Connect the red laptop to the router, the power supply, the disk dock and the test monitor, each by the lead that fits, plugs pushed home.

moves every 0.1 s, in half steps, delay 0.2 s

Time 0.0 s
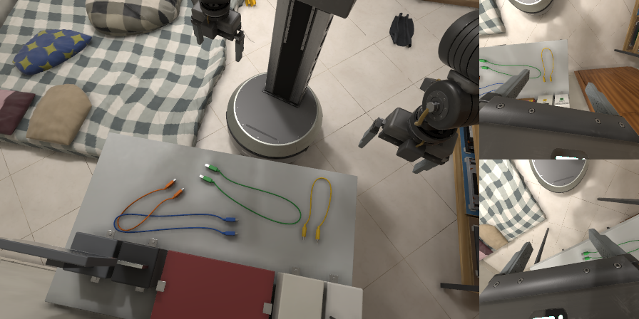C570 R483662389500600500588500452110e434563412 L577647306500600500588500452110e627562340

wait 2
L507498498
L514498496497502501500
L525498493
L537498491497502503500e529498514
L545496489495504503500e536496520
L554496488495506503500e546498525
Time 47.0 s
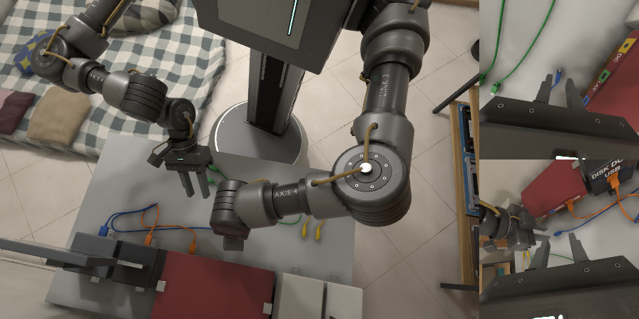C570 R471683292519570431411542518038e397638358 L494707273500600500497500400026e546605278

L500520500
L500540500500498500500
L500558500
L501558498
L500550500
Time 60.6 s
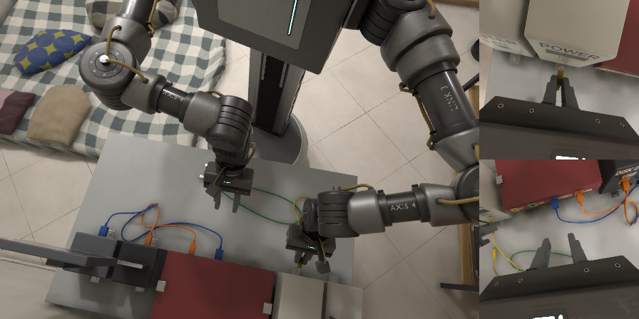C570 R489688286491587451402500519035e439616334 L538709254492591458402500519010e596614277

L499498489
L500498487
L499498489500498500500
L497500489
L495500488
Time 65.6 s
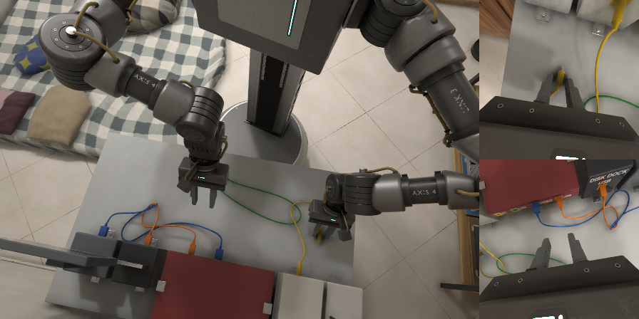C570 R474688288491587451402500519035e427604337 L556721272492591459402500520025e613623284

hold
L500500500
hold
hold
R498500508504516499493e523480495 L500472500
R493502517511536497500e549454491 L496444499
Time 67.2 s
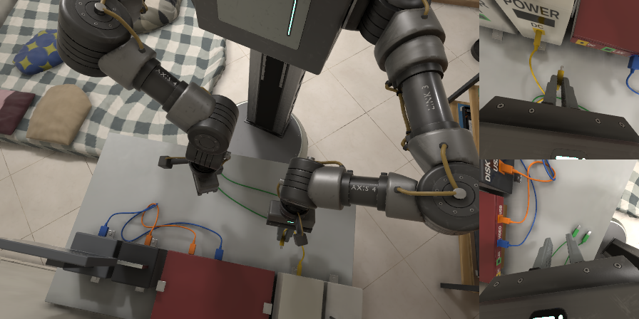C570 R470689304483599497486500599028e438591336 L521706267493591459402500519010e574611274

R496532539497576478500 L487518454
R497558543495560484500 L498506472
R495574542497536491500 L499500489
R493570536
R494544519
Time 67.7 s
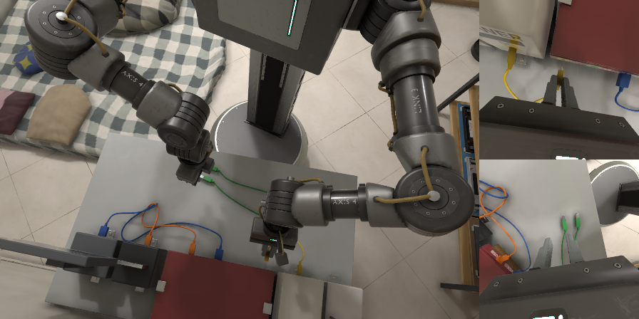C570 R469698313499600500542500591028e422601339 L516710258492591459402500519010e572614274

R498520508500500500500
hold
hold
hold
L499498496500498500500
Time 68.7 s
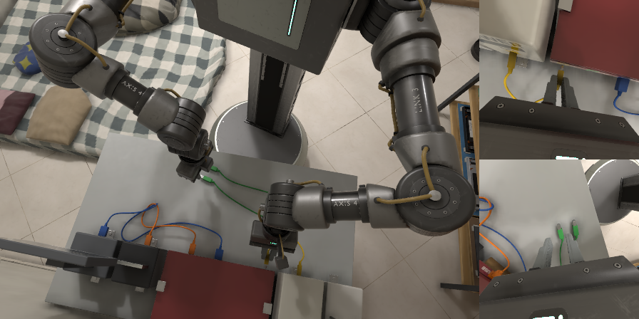C570 R469704316500600500543500590028e421606339 L516709256492591459402500518010e572614274

L498500487
L498502480497500501500
L496502473496500501500
L495502469494498500500
L495500469494498500500
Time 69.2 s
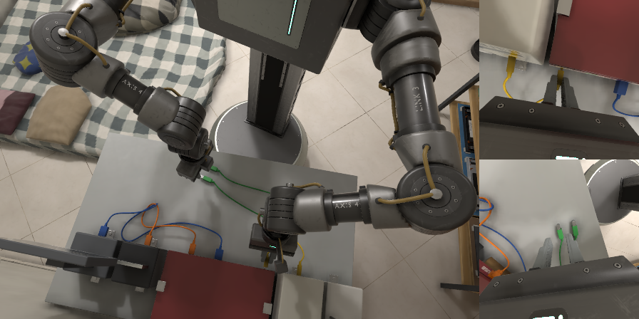C570 R469704316500600500543500590028e421605339 L515709254492591460402500519010e573614274

L497502476
L501500492
L502498501497498501500
L503498503
L501498503500500500500
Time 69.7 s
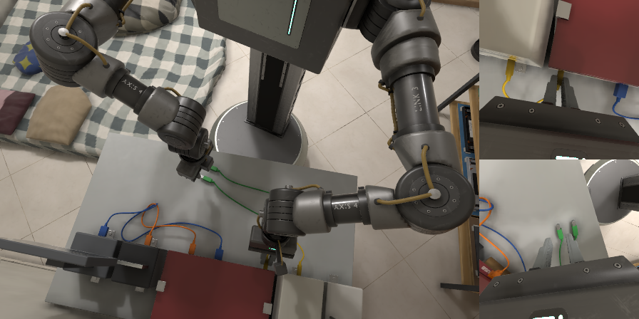C570 R469704316500600500543500590028e421606339 L515709253492591458402500518010e572614274

L501498503
hold
hold
L500500500
hold
hold
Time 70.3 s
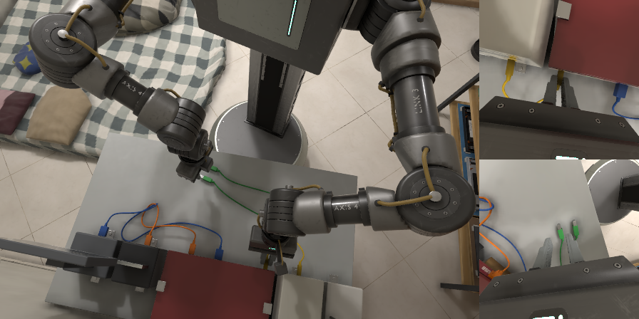C570 R468704316500600500543500590028e421605339 L515709253492591458402500518010e573614274

hold
R500512500 L502500501500500500515
R502524501500498500500
R501534503
R502538501500496500500 L499496502
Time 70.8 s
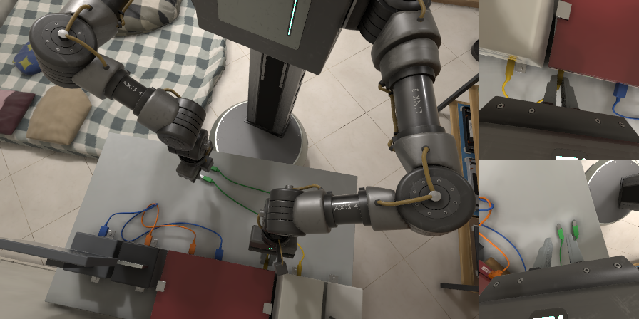C570 R468705316500600500543500590028e421607339 L515709253492591458402500518011e573614274

R501540503 L500484506
R500540500 L501466511
R499540502 L503448516
R499538502 L503438518500500500506
R500530500 L503446516
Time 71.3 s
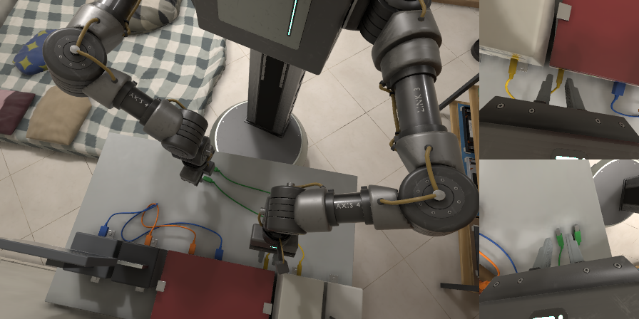C570 R469715316500600501541500591028e422615339 L516705255492591458402500518025e574611274

R500522500500500500472 L503458511
L501478504
R500504500
L500498500
hold
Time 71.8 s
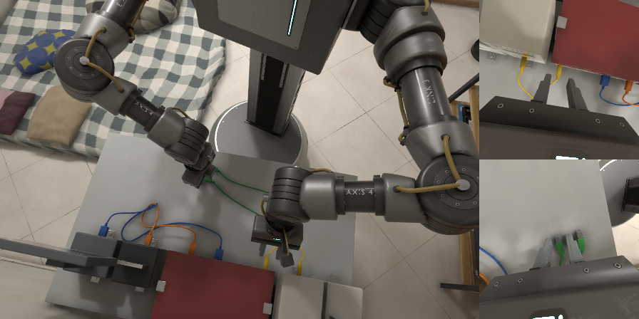C570 R469721316500600501541499591014e423619339 L516695257492591458402500518031e574605274

hold
R500494500498498499500 L497500503
R500470500496494501500 L489498513499504504500
R499442497491490503500e494448500 L477494526497510510500
R497414489480478508500e496424501 L466490542495516515500
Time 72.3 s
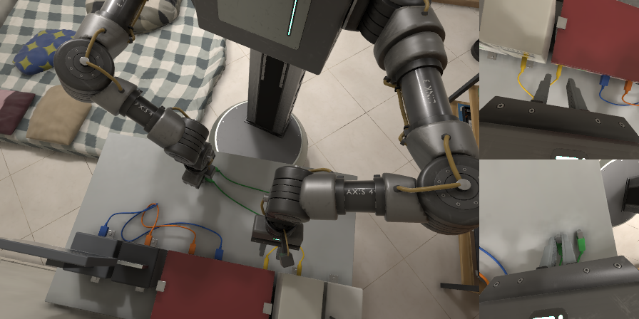C570 R469720316500600500540500592012e422617339 L516695258492591458402500518031e574605274

R500404481470466509500e494414504 L458488552495518517500
R502424467459454510500e491432508 L455488557496520520500
R501456456453446508500 L450486558495522522500
R503480453451442503500 L450488558497520522500e504512499
R506484449448442498500 L451486556497520522500
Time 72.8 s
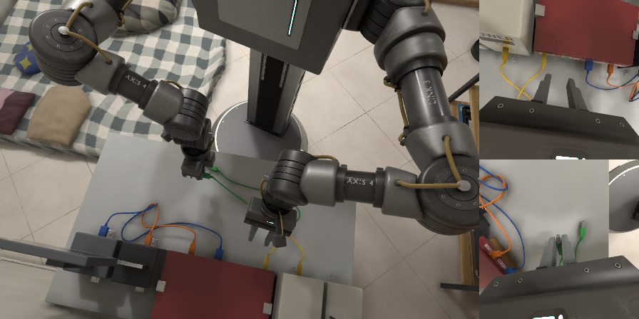C570 R469701311497597476515524596012e420602340 L507693269474587457406488532031e575607274

R509486452448442492500 L452486558498520520500
R512486456450442486500e382570567 L452486558498520520500
R511484457452442480500e375584588 L452488558500518521500
R511482457453442477500e393590592 L455488557502518521500
R511480459452444472500e413592590 L455486557502518520500
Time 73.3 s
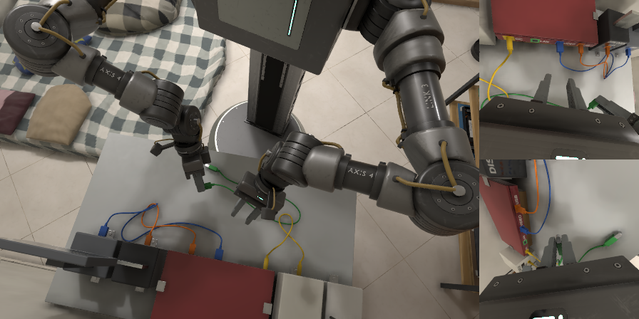C570 R471698300521579443473561574012e398613352 L495689283452579462416473548031e575612274

R512478462455444469500e441582572 L456486557502518520500
R510480468461452471500e468564548 L463486551503516518500
R507484477472462476500 L473492538502512513500
R504492489484478484500 L485496520501506509500
R501496496494490492500 L495498509
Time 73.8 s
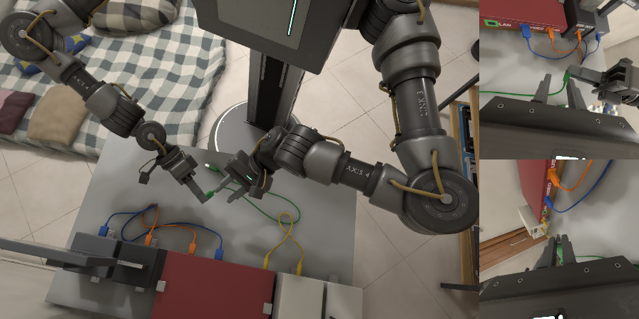C570 R474693291562548438466587534012e386629366 L485686296436571471429460558031e577620274

hold
hold
hold
L489512494e496508499
L476522488500502500500
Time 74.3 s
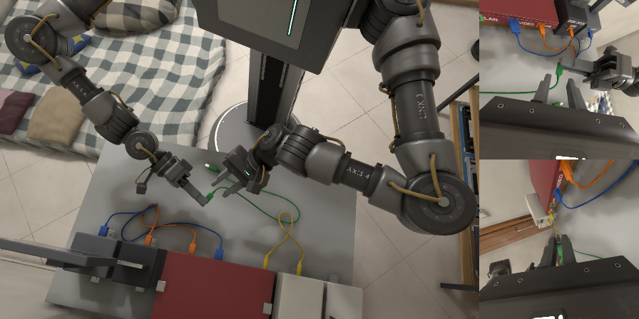C570 R474692290569542441468591528012e386630367 L483686298434569472431458559031e577622275

L469530486
L468530488
L475526492
L483518495
L493508496
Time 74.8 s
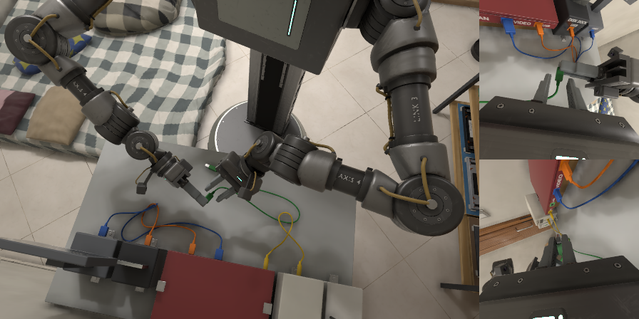C570 R474693290569542441468591528012e386630367 L478692295433570473432458559031e575628275

hold
L500500500
L500500500502500501469
hold
hold
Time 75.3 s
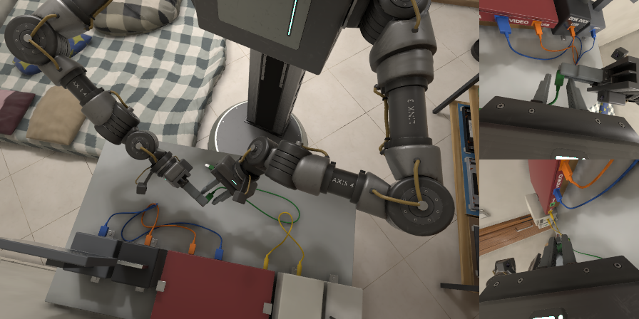C570 R474692290569542441468591528012e386630367 L476693294433569473432457559031e575629276

hold
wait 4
R502500501500500500517
hold
hold
hold
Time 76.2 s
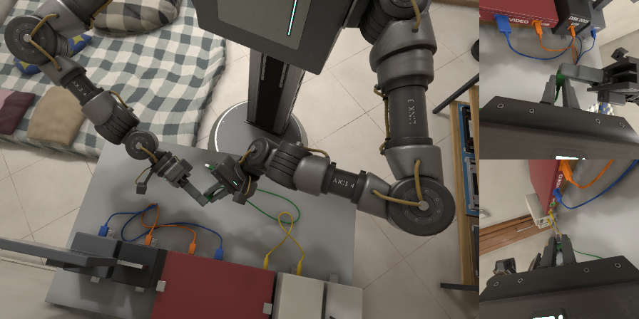C570 R474692290569542441468591528012e386630367 L476693294433570473432457559013e575629276

hold
hold
R491494508
R477486520
R462478534504508506500
R458478545514524515500
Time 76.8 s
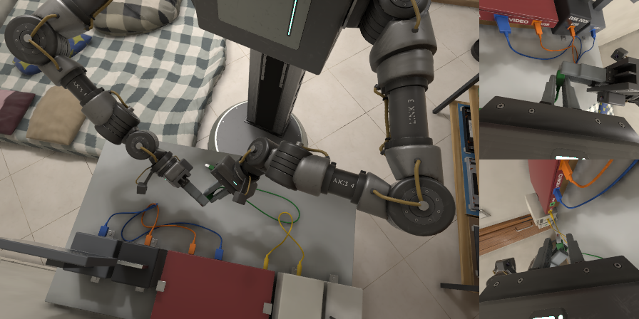C570 R473692291569542441468591528029e384629369 L476693294433569473432457559013e575629276

R466486546526540523500e487430502 L509504492497494497500
R483498539535550528500 L529514476491484489500
R497508530541554528500 L552526456485472481500
R502510528544556527500e588412402 L567536442483462474500e422460494
R501508530545556523500e608426398 L578540433483456467500e390450503
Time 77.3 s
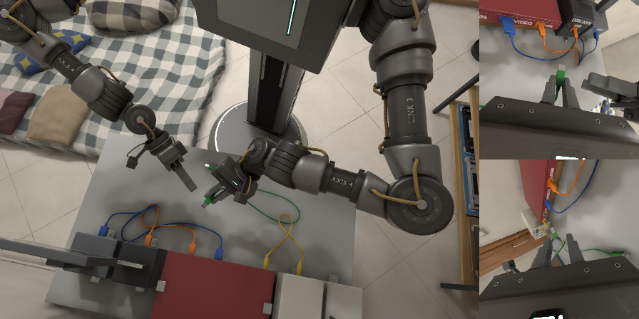C570 R466689301544563436466578553029e384614365 L479695291438571467426462556013e572627275

R500506532546556519500e625426404 L581540429482454463500e364438511
R497504535548560513500e632424414 L579536424482454463500e370444519
R501504536549560510500 L570536418486458466500e410468518
R507504538551560506500 L551536420491468474500
R511504539552560500500 L524534430496482486500
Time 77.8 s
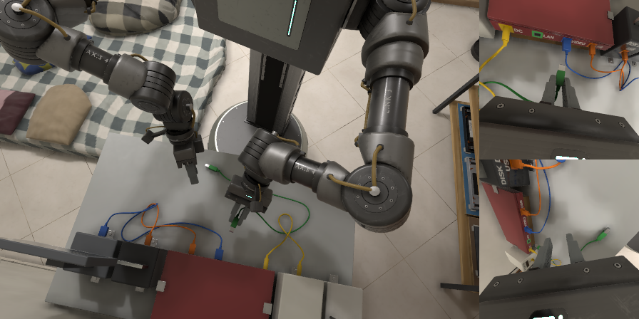C570 R466691308507588454491547588029e411597345 L497705275474577441405490529013e547616278

R516508543552558494500e546488481 L502524446
R518514550550556489500e527504488 L496512465
R522526551537544489500e511522491 L495502482
R523540552521526492500
R519540540
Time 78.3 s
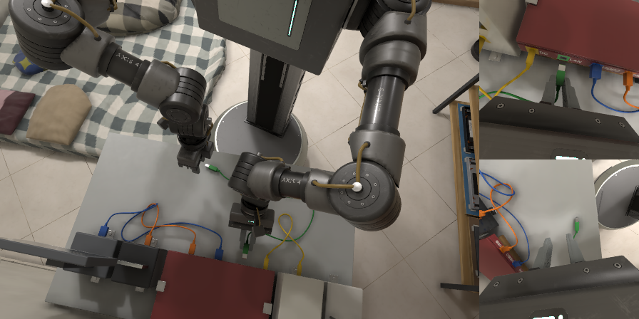C570 R470693319498600494536507593029e421595340 L501711261488577437402500519013e550619277

R512526523
R504508506500500500500
hold
hold
L499500497501500498500
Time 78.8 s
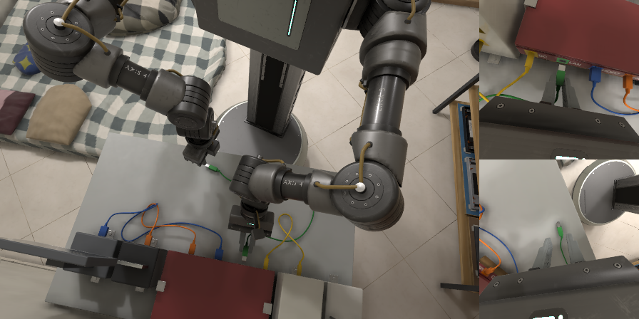C570 R473699325500600500543500590029e422600339 L501710261488577437402499519013e550618277

R500500500 L500500494
L499500489
L500500487
L498498487
L497498484
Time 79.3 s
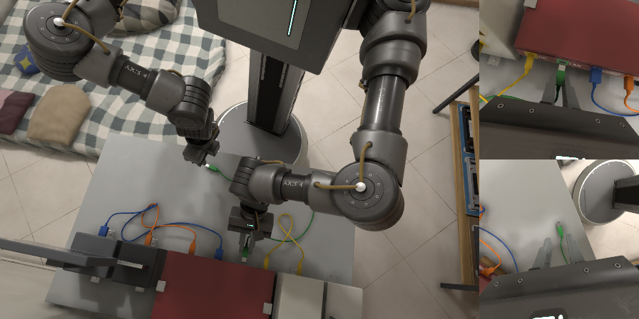C570 R473699325500600500543500590029e422600339 L501711259488577437402500519013e551618277

L497500482
L496500480498498499500
L496500473496498501500
L495500471
L496500472
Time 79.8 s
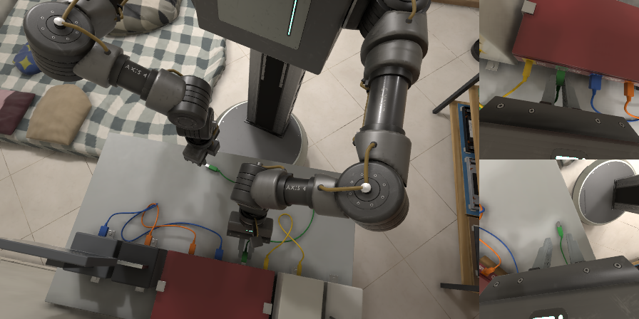C570 R473699325500600500543500590029e422600339 L501711257489577437402501518013e551618277

L497500478496500501500
L501500492497500501500
L501500503500500500500
L503500505
hold
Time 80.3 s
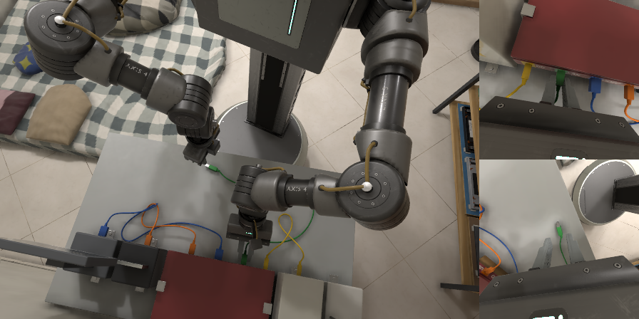C570 R473699325500600500543500590029e422600339 L500711255488577437402500519013e552618277

hold
hold
L499498502500500500500
hold
hold
